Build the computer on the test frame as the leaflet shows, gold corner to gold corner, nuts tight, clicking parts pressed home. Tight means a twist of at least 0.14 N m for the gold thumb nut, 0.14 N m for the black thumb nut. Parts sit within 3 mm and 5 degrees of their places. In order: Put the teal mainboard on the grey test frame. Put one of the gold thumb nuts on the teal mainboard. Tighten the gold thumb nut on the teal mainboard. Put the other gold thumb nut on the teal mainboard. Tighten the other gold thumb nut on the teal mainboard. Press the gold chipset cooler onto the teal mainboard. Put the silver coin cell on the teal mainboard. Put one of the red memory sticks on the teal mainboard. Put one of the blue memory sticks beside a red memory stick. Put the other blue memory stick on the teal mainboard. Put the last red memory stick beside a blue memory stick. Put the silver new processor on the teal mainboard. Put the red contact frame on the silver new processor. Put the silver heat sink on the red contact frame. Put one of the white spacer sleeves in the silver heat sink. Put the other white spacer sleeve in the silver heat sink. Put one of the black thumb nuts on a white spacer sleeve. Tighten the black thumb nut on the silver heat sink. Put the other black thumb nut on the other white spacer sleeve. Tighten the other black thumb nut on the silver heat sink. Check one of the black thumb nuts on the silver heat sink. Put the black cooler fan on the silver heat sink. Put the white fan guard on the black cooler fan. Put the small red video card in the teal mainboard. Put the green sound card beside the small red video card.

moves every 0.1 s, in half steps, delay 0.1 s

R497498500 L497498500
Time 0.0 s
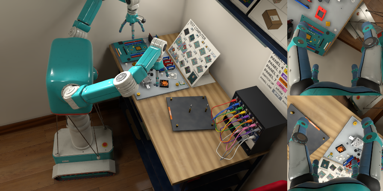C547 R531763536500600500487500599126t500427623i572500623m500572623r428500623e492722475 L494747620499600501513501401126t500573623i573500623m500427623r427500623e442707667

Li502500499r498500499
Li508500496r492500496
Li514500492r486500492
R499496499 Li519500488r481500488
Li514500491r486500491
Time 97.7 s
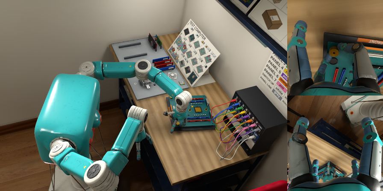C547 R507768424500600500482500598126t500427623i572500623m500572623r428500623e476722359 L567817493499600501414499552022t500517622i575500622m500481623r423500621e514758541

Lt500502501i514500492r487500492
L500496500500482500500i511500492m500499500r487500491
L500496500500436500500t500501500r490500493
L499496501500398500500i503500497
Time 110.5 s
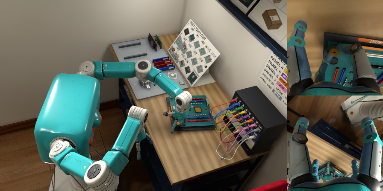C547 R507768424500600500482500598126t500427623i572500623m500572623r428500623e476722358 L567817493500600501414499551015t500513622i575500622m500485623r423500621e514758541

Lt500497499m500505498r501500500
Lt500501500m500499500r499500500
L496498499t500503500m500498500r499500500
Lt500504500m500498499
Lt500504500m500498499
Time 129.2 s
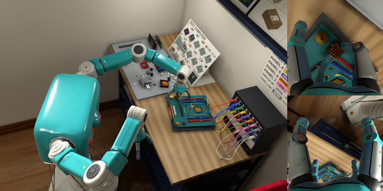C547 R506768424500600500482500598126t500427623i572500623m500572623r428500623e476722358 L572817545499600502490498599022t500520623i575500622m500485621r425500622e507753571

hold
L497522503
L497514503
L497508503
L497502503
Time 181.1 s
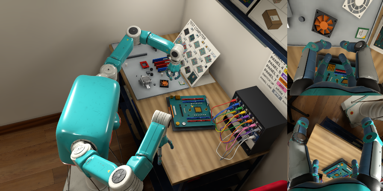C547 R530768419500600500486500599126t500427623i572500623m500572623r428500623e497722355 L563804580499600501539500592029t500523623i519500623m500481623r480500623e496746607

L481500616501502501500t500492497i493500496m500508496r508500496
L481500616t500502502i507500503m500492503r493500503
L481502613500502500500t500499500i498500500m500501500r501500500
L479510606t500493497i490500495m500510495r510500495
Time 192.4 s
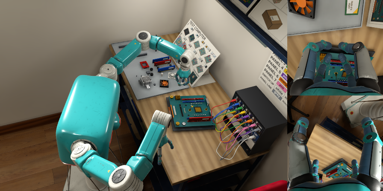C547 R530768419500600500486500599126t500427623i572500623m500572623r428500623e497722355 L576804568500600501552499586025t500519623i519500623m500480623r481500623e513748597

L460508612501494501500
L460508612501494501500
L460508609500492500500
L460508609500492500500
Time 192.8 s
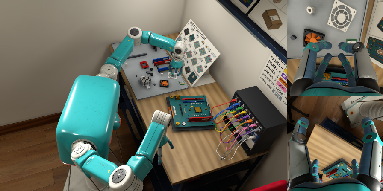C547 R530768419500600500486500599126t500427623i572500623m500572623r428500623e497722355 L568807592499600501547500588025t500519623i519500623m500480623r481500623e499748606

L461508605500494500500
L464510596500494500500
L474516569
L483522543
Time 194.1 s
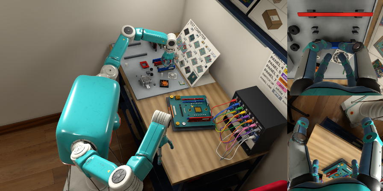C547 R530768419500600500486500599126t500427623i572500623m500572623r428500623e497722355 L558814618498600501542500591025t500519623i519500623m500480623r481500623e488749611

L499520501
L497512500
L499504499
hold
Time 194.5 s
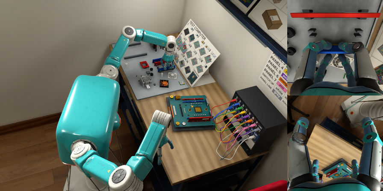C547 R530768419500600500486500599126t500427623i572500623m500572623r428500623e497722355 L558818618498600501542500591025t500519623i519500623m500480623r481500623e489750611

hold
Lt500495500i496500500m500504500r504500500
hold
Lt500495500r504500500
Lt500495500i496500500m500504500r505500500
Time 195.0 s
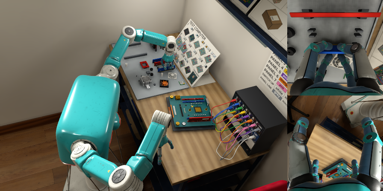C547 R530768419500600500486500599126t500427623i572500623m500572623r428500623e497722355 L558818617498600501542500591018t500515623i516500623m500483623r484500623e489750611

Lt500495500i496500500m500504500
Lt500495500i496500500m500504500r505500500
Lt500501500i496500500m500504500r500500499
Lt500501499i496500500m500499500r500500499
Lt500498499i499500500m500501499r502500499
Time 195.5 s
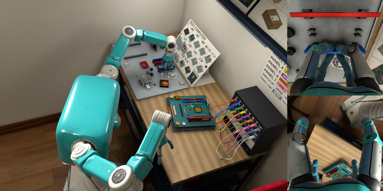C547 R530768419500600500486500599126t500427623i572500623m500572623r428500623e497722355 L558818617498600501542500591011t500511624i512500623m500486623r487500624e489750611

Lt500490496i491500495m500510495r512500495
Lt500484492i481500488m500520488r522500488
Lt500481489i476500483m500525484r526500483
hold
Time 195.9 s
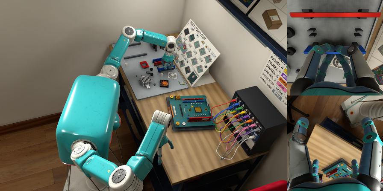C547 R530768419500600500486500599126t500427623i572500623m500572623r428500623e497722355 L558818617498600501542500591007t500509623i509500622m500489622r489500622e489750611

Lt500483489i478500485
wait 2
L499474501
L500450500
L500436497
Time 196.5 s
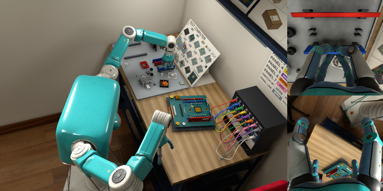C547 R530768419500600500486500599126t500427623i572500623m500572623r428500623e497722355 L558817618498600501542500591006t500508623i509500622m500489622r489500622e488750611

L501434490
L513440465500502500500
L524450433500506500500
L533468409500506500500e535490484
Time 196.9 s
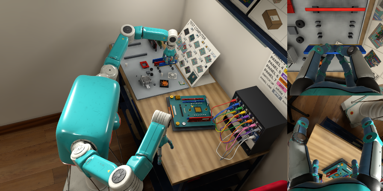C547 R530768419500600500486500599126t500427623i572500623m500572623r428500623e497722355 L560803614499600501542500591006t500508623i509500622m500489622r489500622e488747611

L538482397500506500500
L538486391500508500500
L538488391500508500500
L540488391499506499500i479499485
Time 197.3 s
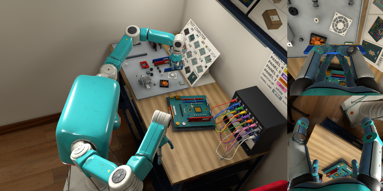C547 R530768419500600500486500599126t500427623i572500623m500572623r428500623e497722355 L568799592498600501547499588006t500508623i509500622m500489622r489500622e498746606

L539488392499506501500
L538486391500508500500
L538488391499508499500e562494446
L539488392499506499500
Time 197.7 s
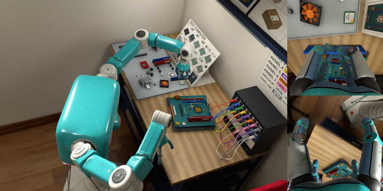C547 R530768419500600500486500599126t500427623i572500623m500572623r428500623e497722355 L577796568498600502552499585006t500508623i509500622m500489622r489500622e512747597

L539486392500506500500t500483488i480499486r525499483
L538486391500508500500
L536488392500508500500
L536488392500506500500
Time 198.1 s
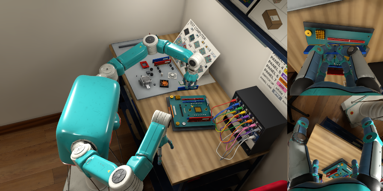C547 R530768419500600500486500599126t500427623i572500623m500572623r428500623e497722355 L586794544498600502557500582006t500508622i509500622m500489622r489500622e526746582

L538488391500506500500
L538488391500508497500
L536492398500508497500
L528512418500506500500
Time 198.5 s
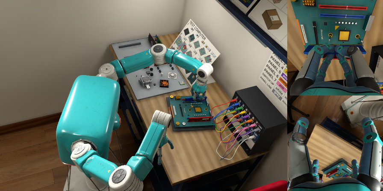C547 R531768419500600500486500599126t500427623i572500623m500572623r428500623e497722355 L595792520499600502561499579006t500508622i509500622m500489622r489500622e537746560

L519536440500504500500
L510550470i480499486m501523485r525499482
L503552491i480499486m501523485r525499482
L499548501i480499487m501523486r525499483
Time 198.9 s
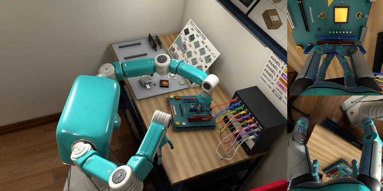C547 R531768419500600500486500599126t500427623i572500623m500572623r428500623e497722355 L600799506498600502564499577006t500508622i509500622m500489622r489500622e541751546

L497542500i480499487m501523486r525499483
L499522501i480499486m501523485r525499482
Li480499486m501523485r525499482
L497496500i480499487m501523485r525499482
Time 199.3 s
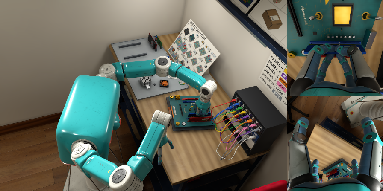C547 R531768419500600500486500599126t500427623i572500623m500572623r428500623e497722355 L600808506499600502564499577006t500508622i509500622m500489622r489500622e542755547

Li480498487m501523485r525499482
Li480498487m501523485r525499482
L499504501499500499500i480498487m501523485r525499482
L499512501496500499500i480498487m501523485r525498482
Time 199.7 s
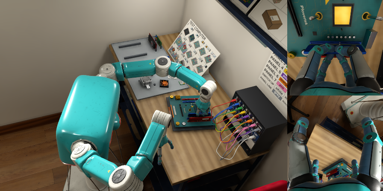C547 R530768419500600500486500599126t500427623i572500623m500572623r428500623e497722355 L600808506499600502564499577006t500508622i509500622m500489622r489500622e542755547

L499514501i480498487m501523485r525498482
L500512500i480498487m501523485r525498482
Li481498487m501523485r525498482
L499502501i481498487m501522485r525498482
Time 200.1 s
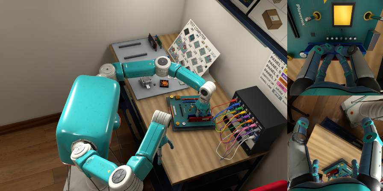C547 R530768419500600500486500599126t500427623i572500623m500572623r428500623e497722355 L600811506499600500564501577006t500508622i509500622m500489622r489500622e542757548

Lt500482488i481498487m501523485r525498482
Li481498487m501523485r525498482
L499504501i481498487m501522485r525498482
L499510501i481498487m501522485r525498482
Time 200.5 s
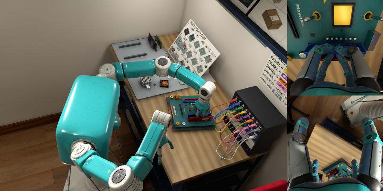C547 R530768419500600500486500599126t500427623i572500623m500572623r428500623e497722355 L600811506499600500564501577006t500508622i509500622m500489622r489500622e542757548

L499516501i481498487m501522485r525498482
L499524501i481498488m501522485r525498482
L499530501i481498488m501522485r525498482
Lt500483489i478500485m500523485r524500484
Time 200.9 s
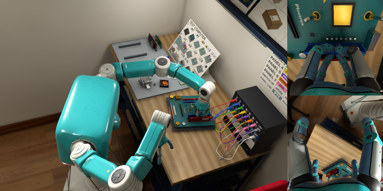C547 R530768419500600500486500599126t500427623i572500623m500572623r428500623e497722355 L600811506500600499564501577006t500508622i509500622m500489622r489500622e542757549

hold
L499520501
L499512501
L499504501
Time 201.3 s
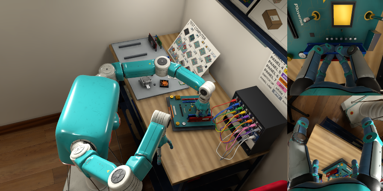C547 R530768419500600500486500599126t500427623i572500623m500572623r428500623e497722355 L600812506500600498564501577006t500508622i509500622m500489622r489500622e542757549

L499496501
hold
L497496500
hold
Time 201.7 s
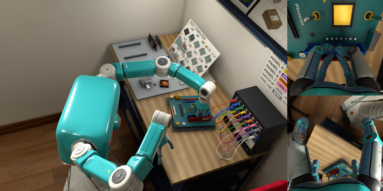C547 R530768419500600500486500599126t500427623i572500623m500572623r428500623e497722355 L600811506500600499564501577006t500508622i509500622m500489622r489500622e542757549

L499496501503500500500
Lt500487492i483500489m500518488r519500488
Lt500496498i494500497m500506497r507500497
Lt500501500i501500500m500499500r499500500
Lt500502500i502500500m500498500r498500500
Lt500503500i503500500m500497500r497500500
hold
